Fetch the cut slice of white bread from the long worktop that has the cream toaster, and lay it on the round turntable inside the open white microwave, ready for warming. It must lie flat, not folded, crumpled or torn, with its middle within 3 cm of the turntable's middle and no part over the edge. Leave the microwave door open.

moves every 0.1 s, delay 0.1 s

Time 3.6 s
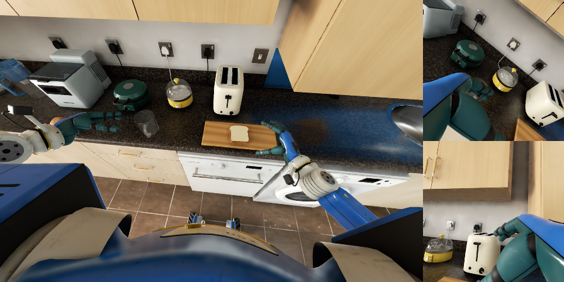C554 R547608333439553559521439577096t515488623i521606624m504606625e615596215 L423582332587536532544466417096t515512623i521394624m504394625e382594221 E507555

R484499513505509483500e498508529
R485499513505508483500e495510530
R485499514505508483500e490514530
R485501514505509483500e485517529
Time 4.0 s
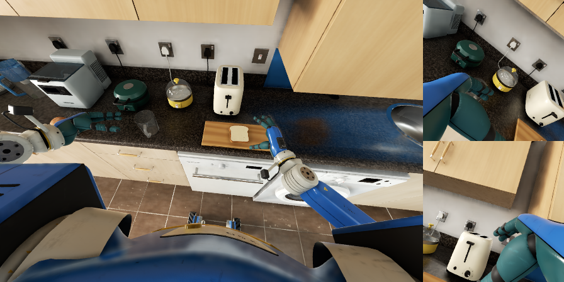C554 R541609339461561569514430570096t515488623i521606624m504606625e614600226 L423582332587536532544466417096t515512623i521394624m504394625e382594221 E507555

R484501514505509482500e481518529
R485502513505508482500
R486504513505508483500
R489508513504508485500
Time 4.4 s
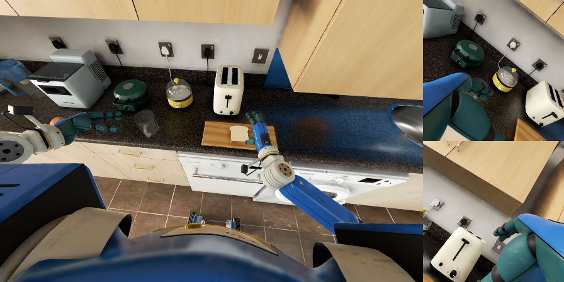C554 R536610345486563576503423564096t515488623i521606624m504606625e607607238 L423583332587536532544466417096t515512623i521394624m504394625e383594221 E507555

R492520515501505490500
R496530516e487508510
R500529514498500500500
R502521509498500500500
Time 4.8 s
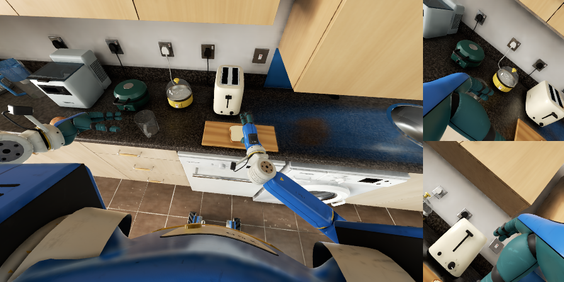C554 R534619352498563578498422563096t515488623i521606624m504606625e599613244 L423583332588536532544466417096t515512623i521394624m504394625e383594221 E507555

R502511503
hold
hold
hold
